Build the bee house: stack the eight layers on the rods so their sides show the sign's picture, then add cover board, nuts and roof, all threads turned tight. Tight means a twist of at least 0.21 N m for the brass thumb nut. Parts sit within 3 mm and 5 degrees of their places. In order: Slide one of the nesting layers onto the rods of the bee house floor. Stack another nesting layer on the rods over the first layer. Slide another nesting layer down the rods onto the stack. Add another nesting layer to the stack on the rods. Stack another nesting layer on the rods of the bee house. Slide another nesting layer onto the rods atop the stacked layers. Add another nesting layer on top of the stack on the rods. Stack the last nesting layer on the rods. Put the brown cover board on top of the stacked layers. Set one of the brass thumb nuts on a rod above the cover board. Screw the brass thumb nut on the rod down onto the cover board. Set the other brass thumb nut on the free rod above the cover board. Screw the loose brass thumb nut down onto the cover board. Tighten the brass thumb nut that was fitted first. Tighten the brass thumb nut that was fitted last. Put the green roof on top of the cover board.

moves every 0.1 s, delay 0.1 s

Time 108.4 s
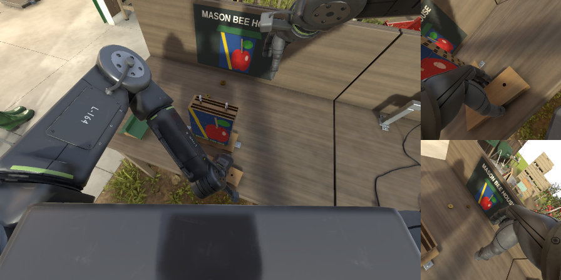C561 R538562341500600500501500600072t513497605i517582605m503582606r489583602l477582589e601503279 L513637293500600500452500412055t513496605i518428606m504428606r490428602l477431592e454553316

L499498499t501469494i500514499m500508499
L499493499t501470493i500517498m500511498l500501500
L499486500i500518498m500512498l500502500
L497472503
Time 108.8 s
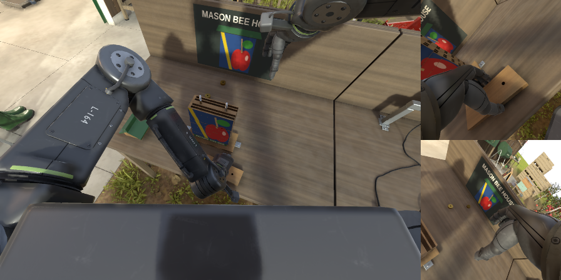C561 R538562341500600500501500600072t513497605i517582605m503582606r489583602l477582589e601503279 L513636293500600500452500412052t514491605i517426606m503426605r489427602l477429592e454553316

L494459507501499500500e487465501
L491444511501498500500e478451500
L489434514500496500500e472442496
L488428515500496500500e469430490
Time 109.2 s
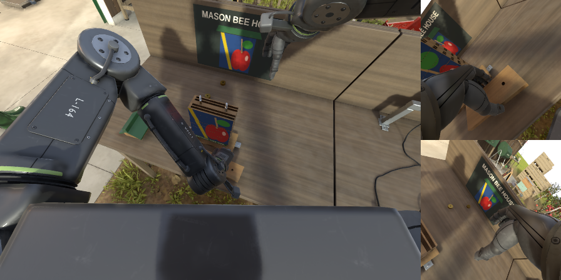C562 R538562341500600500501500600072t513497605i517582605m503582606r489583602l477582589e601503279 L512626295500600500452500412052t513492604i517427605m503427605r489427602l477431592e450544316

R499499499 L488425517500496500500e470422481
L488424518500496500500e466424475
L488424521500496500500e461433469
L489427526500495500500e457446468
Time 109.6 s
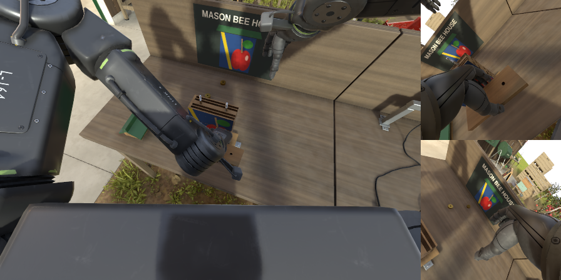C562 R538561342500600500501500600072t513497605i517582605m503582606r489583602l477582589e602503279 L508603301500600500456500410052t514492604i517427605m503427605r489427602l477431592e441522312

L490432535500495500500t500470494i500516499m501510499r501505500e458459469
L493442546500496500500e464474475
L496453556
L498470559e481506497
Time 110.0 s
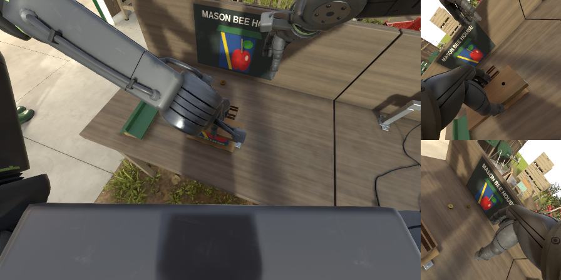C561 R538561342500600500501500600072t513497605i517582605m503582606r489583602l477582589e602503279 L505582311500600500461500408052t513492604i518427605m504427605r490427602l477431592e428507303

L500486555e490514505
L500501539501499500500e496515508
L500510522e501513508
L499511509e502510506
